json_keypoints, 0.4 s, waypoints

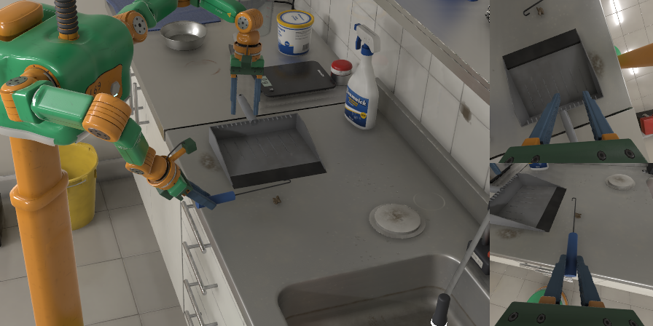R 356 50 54, 35 59 -73, 79 -60 -10, 20. L 293 354 114, 5 -16 -99, -87 -50 4, 44. Camera 1076 -1223 1171, -36 74 -57, 89 45 2
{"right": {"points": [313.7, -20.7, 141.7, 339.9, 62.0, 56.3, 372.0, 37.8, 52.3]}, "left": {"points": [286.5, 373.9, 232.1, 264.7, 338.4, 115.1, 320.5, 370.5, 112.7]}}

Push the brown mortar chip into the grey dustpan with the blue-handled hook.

{"right": {"points": [271.9, 1.4, 138.0, 322.8, 66.8, 50.7, 334.9, 50.5, 47.9]}, "left": {"points": [241.0, 454.7, 235.8, 219.3, 430.8, 115.9, 266.2, 474.9, 115.9]}}
